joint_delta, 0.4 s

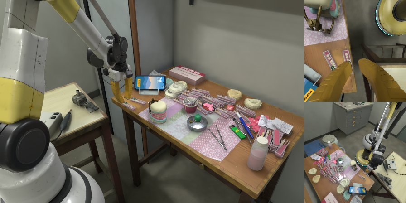R joints 19 35 144 0 90 -67, 522 -168 61, 0 0 -100, -75 66 -1, 18. Torso joints 45. Camera -336 -349 649, 82 5 -57, 3 -100 -5

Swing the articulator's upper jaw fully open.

R587408429557473470539
